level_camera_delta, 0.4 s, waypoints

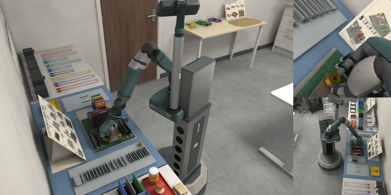R -244 1013 1030, 1 100 0, -82 0 -58, 9, tips 10 28 125, 16 60 125, 7 44 74. Base. Camera 1064, 0 57 82, 100 1 0

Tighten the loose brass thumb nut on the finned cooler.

R518502486500495500496t508506499i500502500m500500500 B500500501
